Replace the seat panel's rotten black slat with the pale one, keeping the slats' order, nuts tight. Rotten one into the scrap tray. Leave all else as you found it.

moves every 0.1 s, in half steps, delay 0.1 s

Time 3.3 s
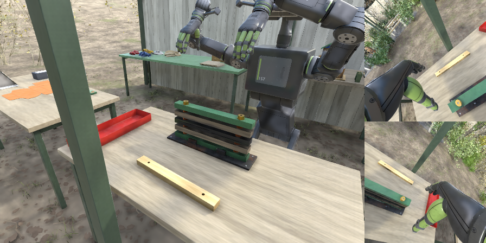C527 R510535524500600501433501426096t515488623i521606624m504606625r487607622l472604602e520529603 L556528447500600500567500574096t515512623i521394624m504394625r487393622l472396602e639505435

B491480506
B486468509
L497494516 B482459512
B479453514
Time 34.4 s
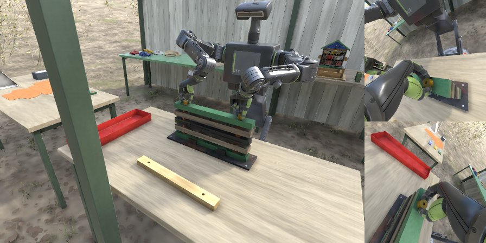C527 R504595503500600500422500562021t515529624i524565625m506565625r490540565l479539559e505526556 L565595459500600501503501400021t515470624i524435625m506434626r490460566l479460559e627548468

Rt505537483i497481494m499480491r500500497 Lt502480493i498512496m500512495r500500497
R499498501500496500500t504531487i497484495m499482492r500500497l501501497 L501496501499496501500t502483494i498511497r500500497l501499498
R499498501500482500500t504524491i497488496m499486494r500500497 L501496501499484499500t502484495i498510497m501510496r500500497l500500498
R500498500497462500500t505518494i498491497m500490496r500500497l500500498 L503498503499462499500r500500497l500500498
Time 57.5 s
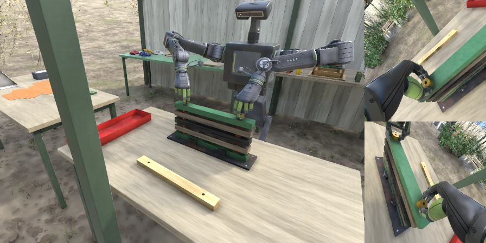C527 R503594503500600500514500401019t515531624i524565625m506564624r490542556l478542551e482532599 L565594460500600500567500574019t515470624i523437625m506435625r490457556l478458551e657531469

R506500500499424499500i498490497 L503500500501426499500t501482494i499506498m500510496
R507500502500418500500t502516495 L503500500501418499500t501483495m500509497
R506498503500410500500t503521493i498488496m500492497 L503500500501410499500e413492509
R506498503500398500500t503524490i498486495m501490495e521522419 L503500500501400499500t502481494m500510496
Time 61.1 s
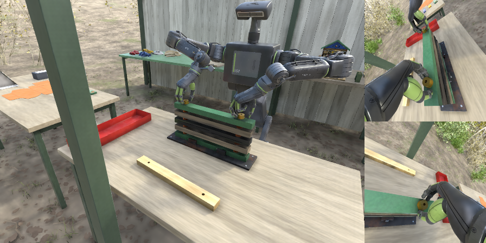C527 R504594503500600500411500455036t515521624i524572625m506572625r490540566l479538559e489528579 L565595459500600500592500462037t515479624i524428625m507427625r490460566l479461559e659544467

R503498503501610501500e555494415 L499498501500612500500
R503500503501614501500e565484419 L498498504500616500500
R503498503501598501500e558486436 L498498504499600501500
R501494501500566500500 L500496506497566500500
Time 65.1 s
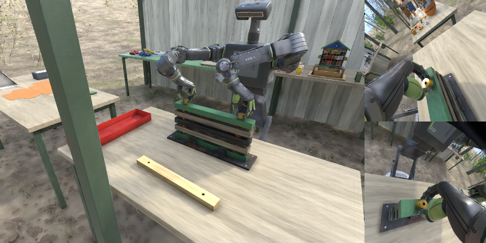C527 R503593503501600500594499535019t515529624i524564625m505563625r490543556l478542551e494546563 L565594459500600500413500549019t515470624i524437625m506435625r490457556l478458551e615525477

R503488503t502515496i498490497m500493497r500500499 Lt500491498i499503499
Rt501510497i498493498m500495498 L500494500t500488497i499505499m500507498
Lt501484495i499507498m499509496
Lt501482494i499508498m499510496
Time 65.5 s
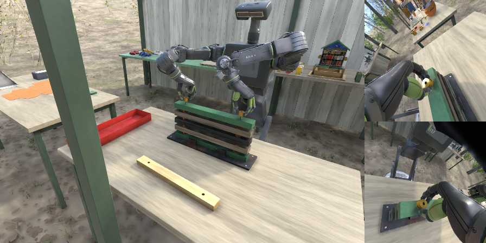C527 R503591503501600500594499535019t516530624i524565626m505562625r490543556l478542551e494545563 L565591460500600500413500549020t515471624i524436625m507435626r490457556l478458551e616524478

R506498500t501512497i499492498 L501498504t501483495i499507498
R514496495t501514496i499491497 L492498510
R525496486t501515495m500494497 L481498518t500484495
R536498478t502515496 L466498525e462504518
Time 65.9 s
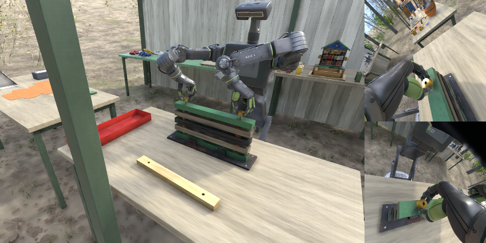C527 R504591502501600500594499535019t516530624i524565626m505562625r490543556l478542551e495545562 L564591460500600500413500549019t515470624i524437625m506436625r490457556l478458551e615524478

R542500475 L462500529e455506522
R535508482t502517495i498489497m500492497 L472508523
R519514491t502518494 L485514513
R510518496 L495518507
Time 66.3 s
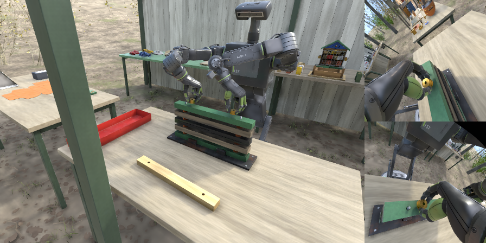C527 R512592497501600500594499535019t515530624i524565625m505562625r490543556l478542551e498546557 L556592465500600500413500549019t515470624i524437625m506436625r490457556l478458551e607525482

R504516502t501512497i499493498m500495498e503506494 L500516503t500489497i499504499m500507498
R503510503t500503499i500498499m500498499e503500497 L501510501t500497499i500501499m500502499
Rt500498500i500501500m500501500 Lt500501500i500499500m500499500
Rt500497500i500503500m500504500 Lt500503500i500497500m500496500
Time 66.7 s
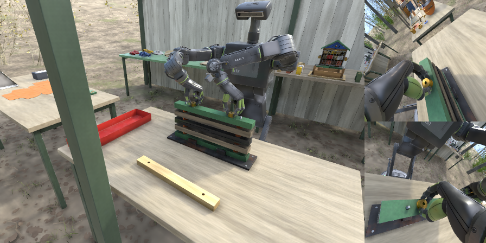C527 R513595496501600500594499535019t515529624i524565625m505562625r490543556l478542551e498547557 L555596466500600500413500549020t515471624i524436625m506436625r490457556l478458551e606527482

Rt500495500i500505500m500507500r500500501 Lt500505500i500494500m500494500r500500501
Rt500492500i500507500m500509500r500499502l500500503 L503500500t500507500i500491500m500492500r500503503l500500503
Rt500495500i499505500m501506500r500498506l500499504 Lt500508500i500494500r500502506l501502505
Rr500499504l501498506 Lt500508500m501495500r500501504l500501503
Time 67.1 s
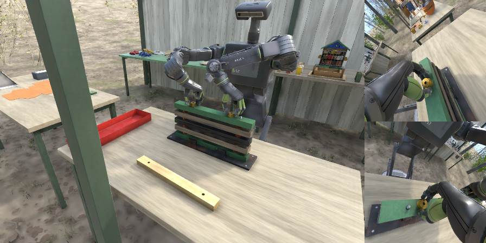C527 R512595496501600500594499535031t515524624i524570625m505569625r490543557l478542552e499547557 L555596466500600500413500549029t515474624i524431625m506430625r490458557l478458552e606527482

Rr500497504l500499503 Lr500500503l501502504
R501494501r500498503 L501496501r500500502
R501480501r500499503l500500502 L501482501t501497500m501500500r500500505l501501504
R503468503t500492500i500507500m500508500r500500502 L503468503t501492500i500502500m500503500r500500502l500500502
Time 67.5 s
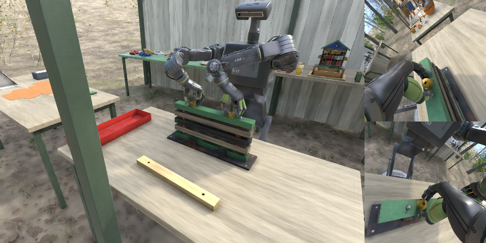C527 R512595496501600500594499535036t515521624i523573625m506572625r490539562l478540556e499547557 L555596466500600500413500549040t515482624i524428625m507425625r490460562l479461557e606527482

R503466503501506501500t500486500i500513500m500514500r500500502 L506464500499504501500t501497500i500498500m500499500r500500502
R500472506501514501500r500501502 L507470499499510501500t500508501i500491501m499492501r500500501
R495484507504528502500l501499501 L509484498497518500500t499516500i500486500m500488500l500500501
R491494508506544503500 L512496495494528503500i500489500m500490500
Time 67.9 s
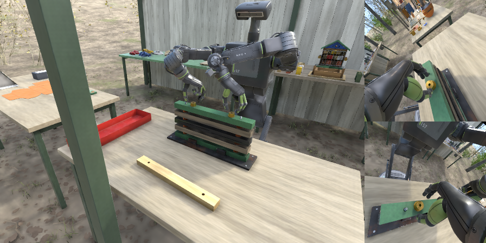C527 R512589497500600500595500530059t515510624i523584626m506584625r490539565l478540558e498544558 L556590466500600500415500552039t515479624i524425625m507424625r490460565l478461559e608524482

R487500509507560502500e467496547 L517500492494540505500t500508500e540480488
R484500512508572500500e460494560 L522500491493548507500e553476484
R482498513510582499500e460494569 L523498490494552508500e562480482
R481500515511588498500e461496576 L523498487494556508500
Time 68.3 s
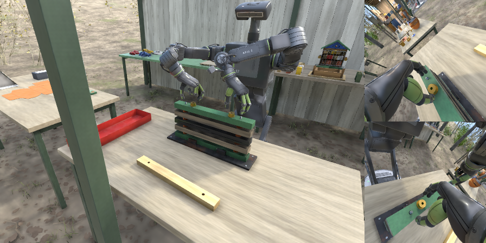C527 R509589499501600506599500488063t515507624i523586625m506586625r490540566l479539559e491543568 L559590464496600496433500574063t515492624i524414625m507414625r490460566l478461560e617519479

R481502515510588496500e467492579 L526500487495558510500
R480500513509588495500e474486578 L525500486495558510500
R478500515507588493500e479484578 L525502486497558511500
R479500516506590492500e485478576 L525500486498558513500
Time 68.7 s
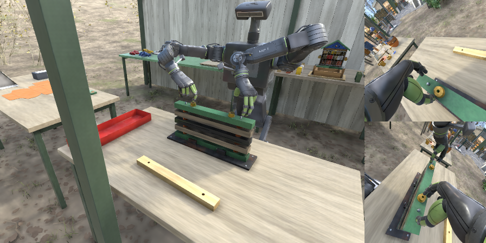C527 R505589502510599510570500429063t515507624i523586625m506586625r490540566l479539559e483541586 L563590460487599496470500596063t515493625i524414625m507414625r490460566l478461560e634517475

R479500516505590490500 L526500484499558511500
R479500516503588492500 L526500484501556510500
R481500515502582490500 L522500485501552510500
R482500513500576492500e507464537 L519500485501548510500
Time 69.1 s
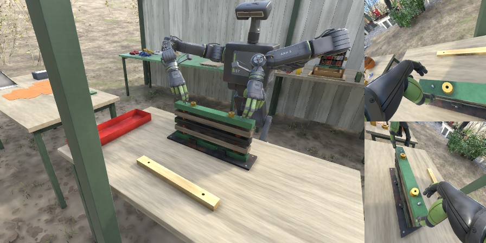C527 R500590505521598502511500401063t515507624i523586625m506586625r490540566l479539559e481535602 L568590457479598503514500599063t515493625i524414625m507414625r490460566l478461560e656522472

R484502515499572493500e507468526 L518502487502546509500
R485500513497566494500e502490523 L517502489504542507500
R488500511497554494500 L513502491504534507500
R491504508499538496500 L510504493503524506500
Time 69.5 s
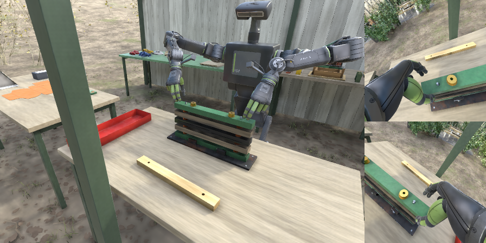C527 R497590507526596488459500409063t515507624i523586625m506586625r490540566l479539559e482530609 L571591455475596513548500588063t515493625i524414625m507414625r490460566l478461560e671529473

R494518505499522499500 L506518497501514501500
R498538504499512499500t500504500i500498500m500498500 L503536500500506500500t500497500i500503500m500502500e496510496
R500544503t500507500i500495500m500495500 L501544501t500494500i500506500m500505500e493518493
R499538501 L500538503e498530491
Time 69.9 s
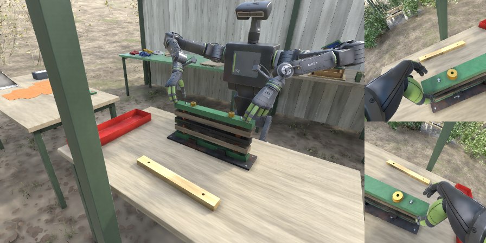C527 R496595508525595482442500419063t515508624i523585625m506586625r490540566l479539559e482532610 L573595453475595518558500581063t515492625i524415625m507414625r490460566l478461560e674532473

R501524501t500506500i500495500m500495500 L503524503t500495500i500505500m500505500e500524494
Ri500495500m500495500 Lt500496500i500505500m500505500e500512497
Rt500504500i500495500m500495500 Lt500496500i500505500m500505500
Rt500503500i500495500m500495500 Lt500496500i500505500m500505500
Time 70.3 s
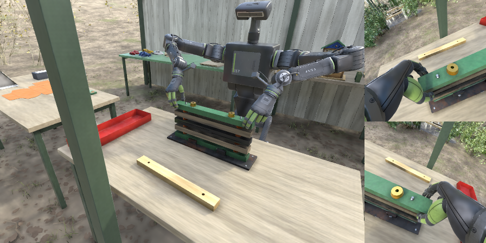C527 R496601508525595482442500419049t515515624i523579626m506579625r490540566l479539559e481534609 L573601454475595518558500581049t515486625i524422625m507421625r490460566l478461560e674537472

Rt500504500i500495500m500495500 Lt500496500i500505500m500505500
Rt500499500i500495500m500495500 Lt500496500i500499500m500505500
Ri500498500m500501500 Li500501500m500502500
Rt501516497i500493498m500494498r500500499 Lt502473493i499513497m499511496r500500498l501500498
Rt503539488i498483495m499484494r500500497l500500498 Lt505453481i498524493m499521491r500500497
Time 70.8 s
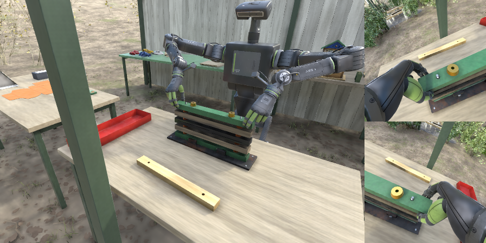C527 R496601508525595482441500419043t515515624i523573626m506574625r490540566l479539559e481534609 L573601454475595518558500581043t515483625i524425625m507426626r490460566l478461560e674537472

Rt506555475i497473491m499474489 Lt507445471i497529490m499528487l501500497
Rt507554474i497471490m499473489r500500497l501500497 Lt507447473r500500497l501500497
Rt507554473i497469489m499472488r500500497 Lt507446471i496531489m498530487r500500497
Rt507554472r500500497l501501498 Lr500500497l500500498
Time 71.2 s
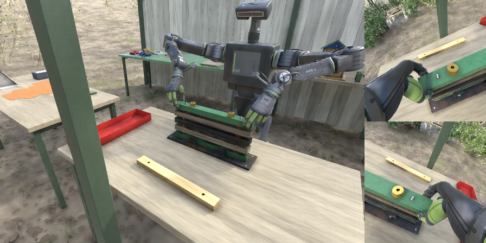C527 R496601508525595482441500419038t515520624i523573625m507573625r490540563l479539557e481534609 L573601454475595518558500582038t516479624i525426625m508426625r490460563l479461557e674537472

Rr500500497l500500498 Lr500500497l500500498
Rr500500497l500500498
Lr500499497l500499498
R499498501r500501497l500501498
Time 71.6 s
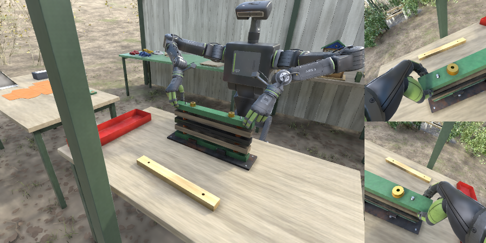C527 R496601508525595482442500419038t514520624i522572625m506573625r490540559l479539554e481534609 L573601454475595518558500581038t516479624i524427625m508426625r490460559l479461554e674537472

hold
Lr499499499l500499498
R499498501r500501499l500501499
hold
Lr500499499l500499499
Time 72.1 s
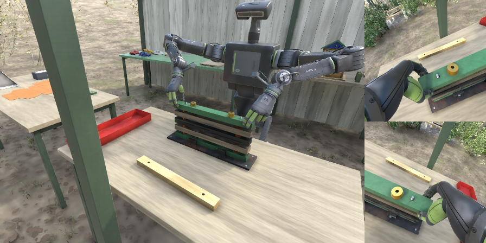C527 R496601508525595482442500419038t514519624i522572625m506573625r490541557l479541552e481534609 L573601454475595518558500581038t516479624i524427625m508426625r490458557l478459551e674537472

R499496501r499501499l500501499 L500494500
R499488501 L501486501
R500472503 L501472501
R501450501 L503452503
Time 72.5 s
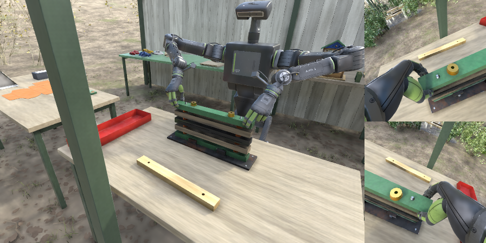C527 R496600508526595482442501419038t514519624i522572625m506572625r490542556l478542551e481534609 L572600454475595518558500581038t516479624i524427625m508426625r490458556l478458551e674536472

R501438501 L506442503
R506444503 L508446503
R515460505 L515460505
R529478508e506482500 L531478507e529496514
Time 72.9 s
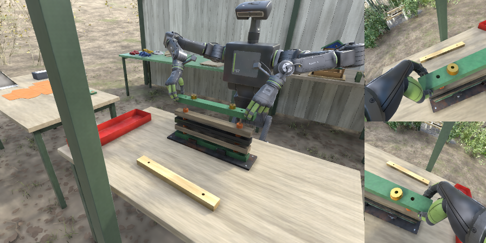C527 R496590508525595482442500419038t514519624i522572625m506573625r490542556l478542551e482531611 L573590454475595517558500581038t516479624i524427625m508426625r490458556l478458551e676533473

R548490513 L549490512e546506520
R570498520 L571498519e568524530
R588500522 L591502523e584540542
R597504523 L599506523
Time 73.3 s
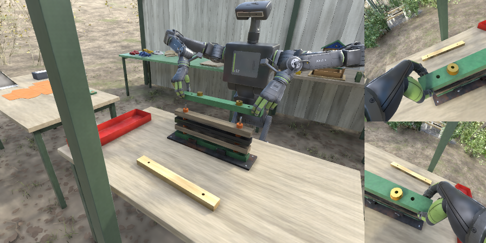C527 R506588511526595482442500419038t514519624i522572625m506573625r490542556l478542551e483528611 L583588456475595517558500582038t516479624i524427625m508426625r490458556l478458551e687535478

R600510520 L600512520
R589524511 L590524510
R579540498500500500500 L581538499
R569556486 L570556488
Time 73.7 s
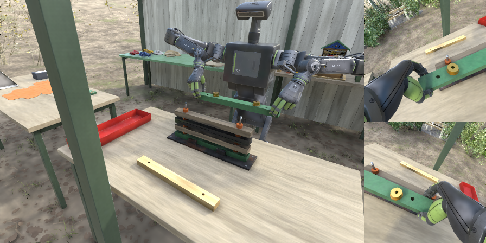C527 R527591514525595482442500419038t514519624i522572625m506573625r490542556l478542551e484526602 L604591460474595517558501582038t516479624i525427625m508426625r490458556l478458551e705548491

R565568476e516528399 L563568477
R564576472e523538395 L561576472
R562578470e529554398 L561578469
R562580470e533566402 L559580470e516504521
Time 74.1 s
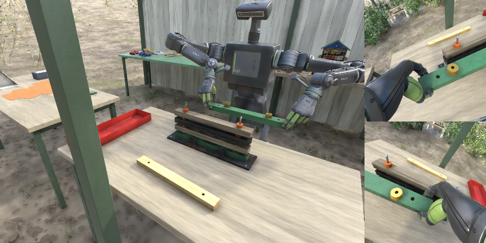C527 R541606509525595483442501419038t514519624i522572625m506573625r490542556l478542551e487532580 L619606455475595517558500582038t516479624i524427625m507426625r490458556l478458551e713557501

R561578472e538568411 L559578470e509494510
R558578471e545568421 L558576471e501490501
R559574473e547568430 L556570473e498486491
R558560480497500500500e548562443 L556560478e497488494
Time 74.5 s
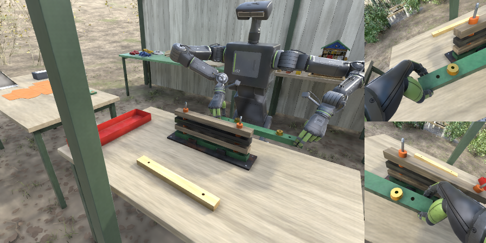C527 R554624502525595483442501419038t514519624i522572625m506573625r490542556l478542551e495546561 L632624447475595518558500582038t516479624i524427625m507426625r490458556l478458551e715557504

R553548487e541566459 L553548487
R544538495e529572479 L543536493
R533538500e520572492 L531536501
R515540502e513562502 L514540503
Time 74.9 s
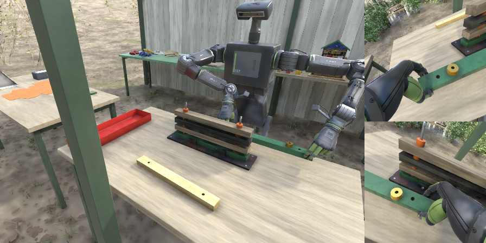C527 R566636498525595482442500419038t514519624i522572625m506573625r490542556l478542551e503561552 L643636443474595518558500582038t515479624i524427625m507426625r490458556l478458551e715556504

R504542502e510550505 L503540503e482492471
R499532501e507540507 L499530501
R500520503e504530507 L500520503
R500512503e504526507 L500512503
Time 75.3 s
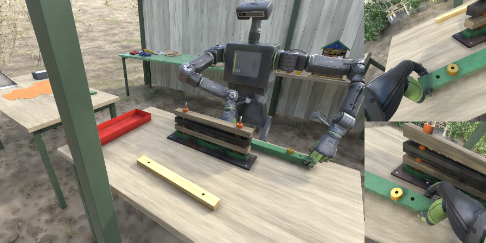C527 R568645498525595482442500419038t514519624i522572625m506573625r490542556l478542551e505573554 L645646443475595518558500582038t515479624i524427625m507426625r490458556l478458551e712555499

R500510503t505539486i500480495m500481494r500501500e501520507 L500508503t504461485i497521494m498521492
Rt501510498i500495499m500495499r500501500e503512503 L498504504t501490498i499505499m499505499
R500500503500500500500t500498500i499501500m500501500r500499500 Lt500501500i500499500m500499500
Rt499496500i499503500m500503500r500499500 Lt500503500i501496500m501496500
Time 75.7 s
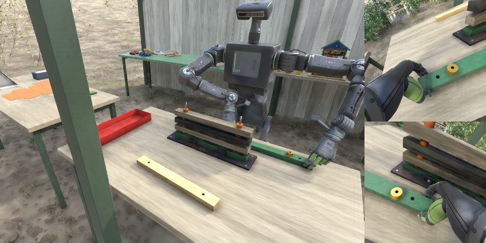C527 R568648498525595482442500419039t515519624i523573625m506573625r490543556l478542551e505577555 L645648443474595517558501581039t515480624i524426625m507426625r490458556l478458551e711555498

Rt500493500i499506500m500506500r500499501l500500501 Lt500507499i500494500m501494500r500500501l500500501
Rt501485499i501517499m500517499r500499504l500498504 Lt500516499i500483500m500483500r500500503l500502504
Rt501489500i501513500m500512500r500499503l500499503 Lt500512500i499487500m499488500r500501504l500501503
Rt501496500i502505500m500505500r500499507l501498505 Lt500506500i500496500m499496500r500502507l500501504
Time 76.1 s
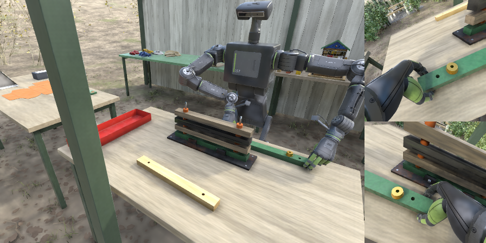C527 R568648498525595482442500419055t514511624i522581625m506581625r490541557l478541552e505577555 L646649443475595518558500581055t515488624i524418625m508418626r490458557l478459552e711555498

Rl500500503 Lt500499501
Rt500503500 Lt500497500i500504500r500500504l501502504
Rr500500502l500500502 Lr500500502
Rr500500502 Lr500500502l501501503
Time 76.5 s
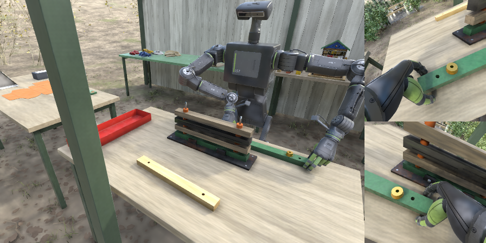C527 R568648498525595482442500419065t515506624i524586625m506586625r490540564l478540557e505577555 L645648443475595518558500581065t515494624i524414625m507413626r490460564l478460556e711555498

hold
Rl501500501
hold
L497494503
Rl500499501
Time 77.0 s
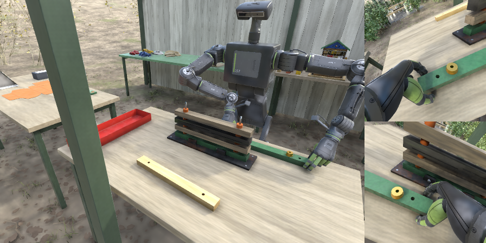C527 R568648498525595482442500419064t515507624i524586625m506586625r490540566l479540559e505577555 L645648443475595518558500581063t515492624i524414625m507414626r490460566l479461559e711555498

L498496504
hold
hold
R500482503 L498480504
R497462503 L498462504
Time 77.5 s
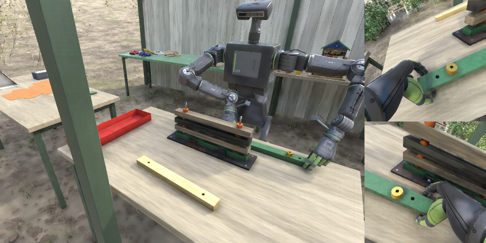C527 R568648498525595482442500419064t515507624i524586625m506586625r490540566l478539560e505577555 L645648443475595518558500581063t515492624i524414625m507414626r490460566l479461559e711555498

R496438504 L496438504
R491422508e483450499 L488420508
R471422518e470442514 L469420520
R449436530e454448539 L448432532e508492509
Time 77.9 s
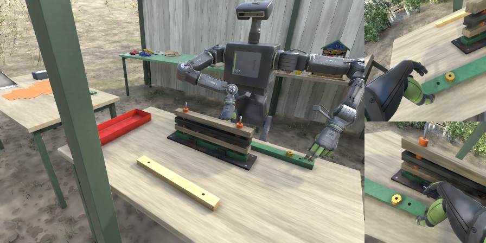C527 R567634499525595482442500419064t515507624i524586625m506586625r490540566l478539560e502570555 L644634444475595517558500582063t515492624i524414625m507414626r490460566l479461559e716555504

R430446542e445452561 L427444542
R419450547e438452581 L417450549
R414454551e440452595 L414452551
R414452551 L414450551
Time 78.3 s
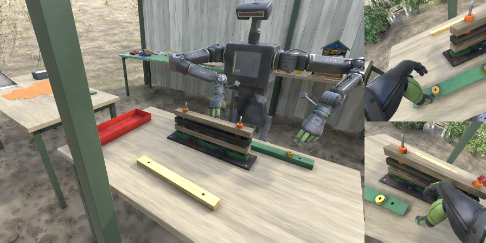C527 R551622508525595482442500419064t515507624i524586625m506586625r490540566l478539560e490559569 L628622453475595517558500581063t515492624i524414625m507414626r490460566l479461559e716554505

R416452550501500501500 L416450550
R417452549 L416452550
R416452550e477462626 L413452550
R414454548e490466626 L413452550
